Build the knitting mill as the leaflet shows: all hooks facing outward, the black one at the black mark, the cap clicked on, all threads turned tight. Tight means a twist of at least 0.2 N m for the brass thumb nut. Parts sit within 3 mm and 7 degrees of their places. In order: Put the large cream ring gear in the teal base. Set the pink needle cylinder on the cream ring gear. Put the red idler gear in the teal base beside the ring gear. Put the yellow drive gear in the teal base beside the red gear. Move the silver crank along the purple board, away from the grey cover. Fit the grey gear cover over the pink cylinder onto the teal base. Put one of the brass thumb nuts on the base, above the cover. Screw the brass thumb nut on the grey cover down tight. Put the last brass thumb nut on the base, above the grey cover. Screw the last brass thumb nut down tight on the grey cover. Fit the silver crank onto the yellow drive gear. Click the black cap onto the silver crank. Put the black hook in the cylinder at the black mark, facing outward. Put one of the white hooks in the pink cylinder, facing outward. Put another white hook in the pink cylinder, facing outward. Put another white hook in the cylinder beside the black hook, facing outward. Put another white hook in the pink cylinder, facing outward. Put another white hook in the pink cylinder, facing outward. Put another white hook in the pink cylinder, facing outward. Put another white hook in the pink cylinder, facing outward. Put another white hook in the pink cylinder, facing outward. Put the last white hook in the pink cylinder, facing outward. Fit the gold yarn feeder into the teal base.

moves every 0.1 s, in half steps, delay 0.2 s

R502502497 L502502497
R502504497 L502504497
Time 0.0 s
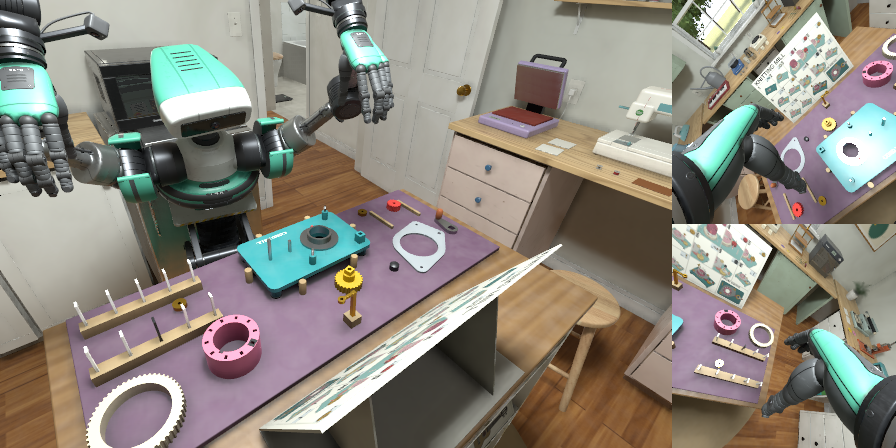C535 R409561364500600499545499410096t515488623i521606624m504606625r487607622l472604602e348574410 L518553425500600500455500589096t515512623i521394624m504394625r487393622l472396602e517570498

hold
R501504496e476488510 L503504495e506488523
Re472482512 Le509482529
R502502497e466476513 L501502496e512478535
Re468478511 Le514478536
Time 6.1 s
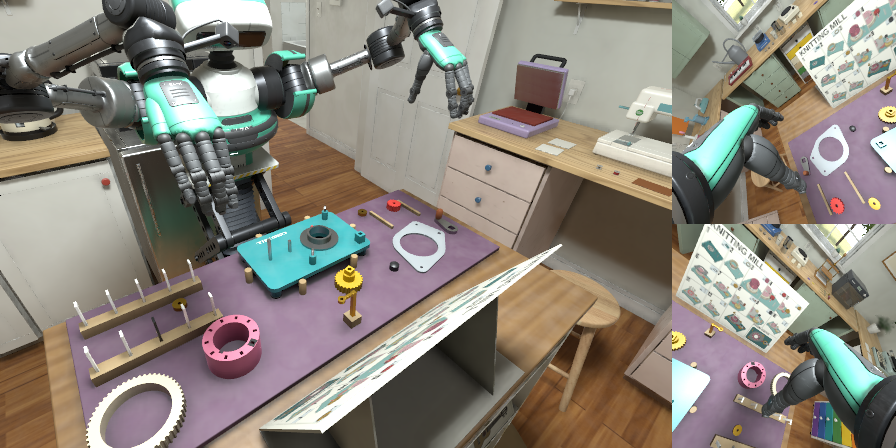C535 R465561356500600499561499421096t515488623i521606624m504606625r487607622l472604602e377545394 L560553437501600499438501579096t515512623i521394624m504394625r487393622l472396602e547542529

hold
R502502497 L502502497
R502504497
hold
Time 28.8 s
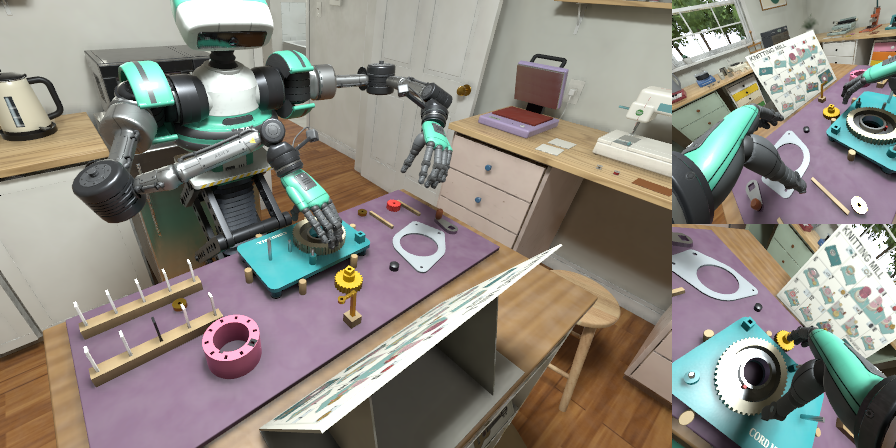C535 R497615405499600500579501438096t515485620i521613619m504616618r488619614l472616593e401591392 L558596442464588471478523595096t515512623i521394624m504394625r487393622l472396602e548568555

R457486400500468500500
R457500400500468500500
R455510399500468500500
R455516396500466500500
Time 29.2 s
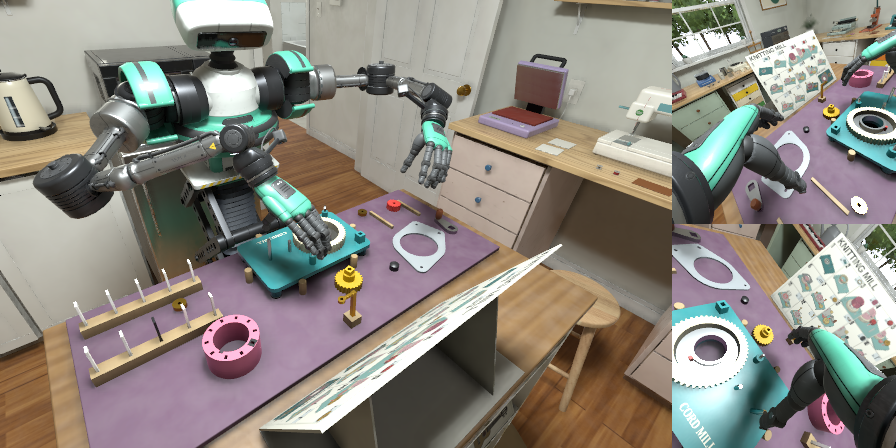C535 R488610387499600500590501457096t515476616i521618617m504618618r488619614l472616593e387587391 L558596442464588471478523595096t515512623i521394624m504394625r487393622l472396602e548569555

R455518396500466500500
R456516397498468499500
R456518397498468499500
R457520403500470500500
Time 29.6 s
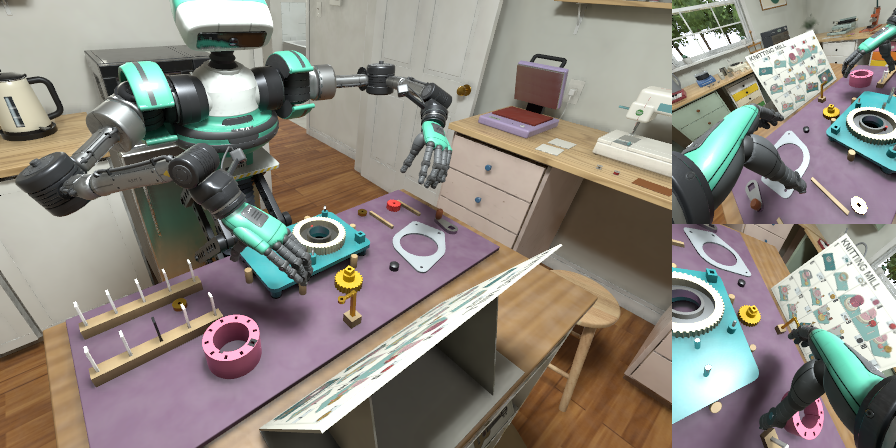C535 R478612367498600501598502479096t515476616i521618617m504618618r488619614l472616593e381587391 L558596442464588471478523595096t515512623i521394624m504394625r487393622l472396602e548569555

R463520412499472502500e497486498
R473524430497480501500
R483526447497486501500
R492530470
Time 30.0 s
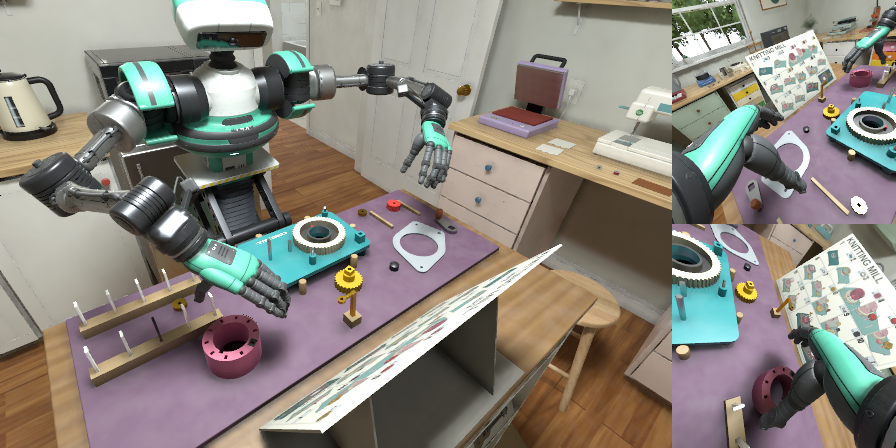C535 R469615349499600501600501501096t515476616i521618617m504618618r488619614l472616593e383587391 L558596442464588471478523595096t515512623i521394624m504394625r487393622l472396602e548569555

R499522484
R503514492500500500500
hold
hold
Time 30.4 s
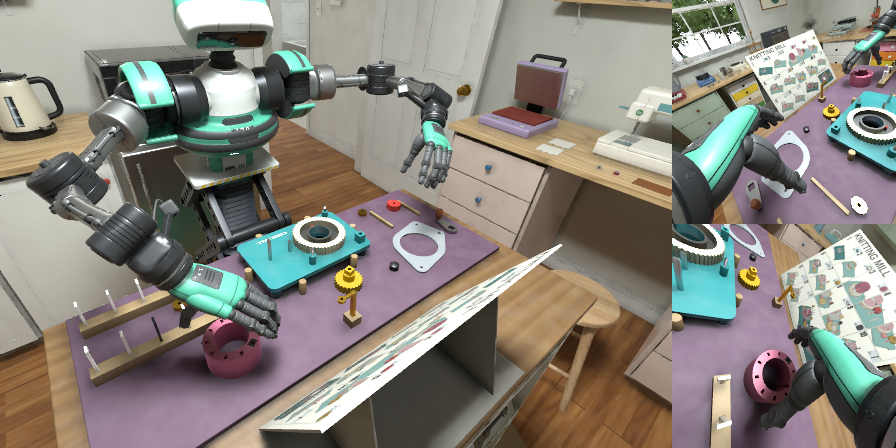C535 R466619343498600500600502507096t515476616i521618617m504618618r488619614l472616593e386587391 L558596442464588471478522595096t515512623i521394624m504394625r487393622l472396602e548568555

hold
hold
R503504492
hold
R503504492
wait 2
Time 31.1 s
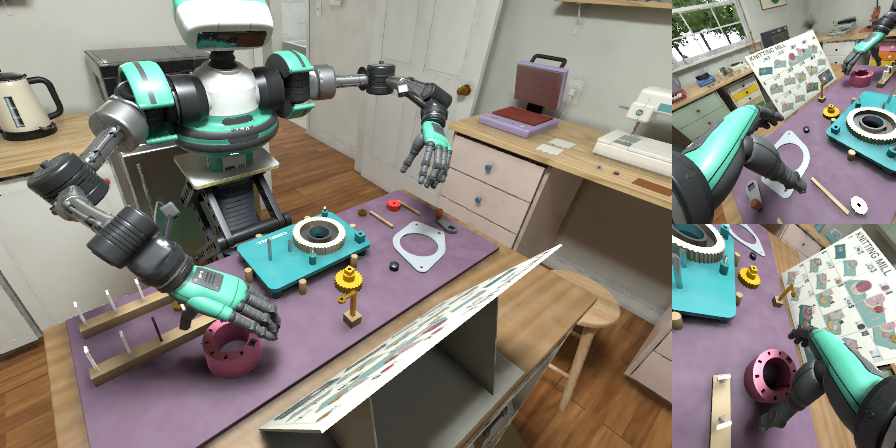C535 R466620343498600500600502507096t515476616i521618617m504618618r488619614l472616593e386587391 L558596442464588471478522595096t515512623i521394624m504394625r487393622l472396602e548568555

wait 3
R502510494t500506504i500494504m500494504r500494504l500495504
R502518494t500511507i500489507m500489507r500489507l500490508
R500528493t500505502i500497501m500499500r500494504l500494505
R500530493499500502500t500498498i500497501m500498500r500498501l500499501
R502526494t500501500i500497502m500497502r500497501l500497502
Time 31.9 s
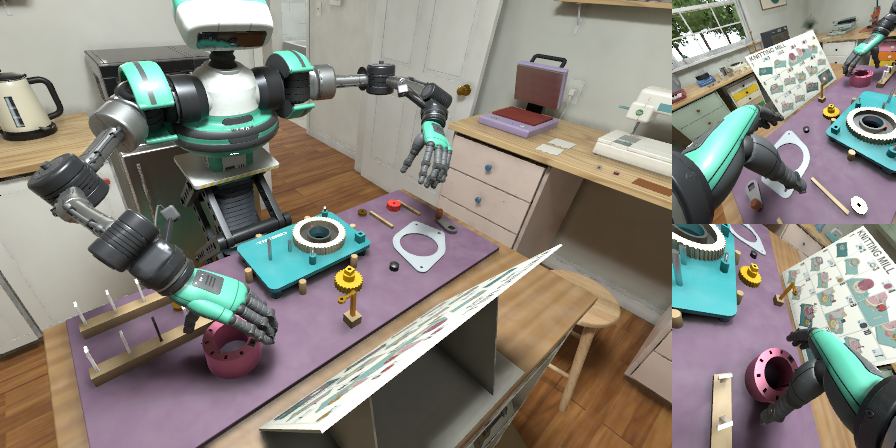C535 R466622343498600500600502507096t515483621i521612622m504611623r488612619l472610599e386588391 L558596442464588471478522595096t515512623i521394624m504394625r487393622l472396602e548568555

R505518493t500505502i500499501m500499501
Rt500514505i500495502m500498500
R503506492t500499500i500498501m500498501
R502504494t500500501m500499501
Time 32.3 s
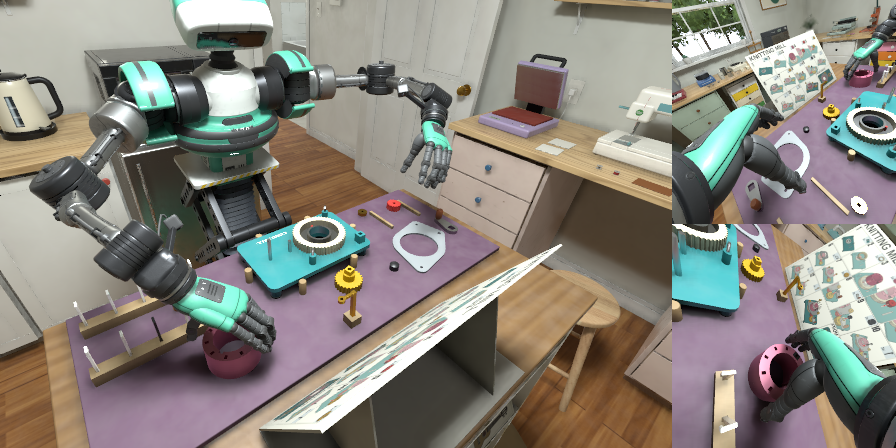C535 R466626343498600499600502507096t515485621i521609622m504610623r488608621l472606601e386589391 L558596442464588471478522595096t515512623i521394624m504394625r487393622l472396602e548568555

Rt500502500i500497501m500499501
Rt500500501i500499500m500498501
Rt500504502i500495502m500493502r500494501l500496503
Rt500507501i500492501m500488501r500489501l500491505
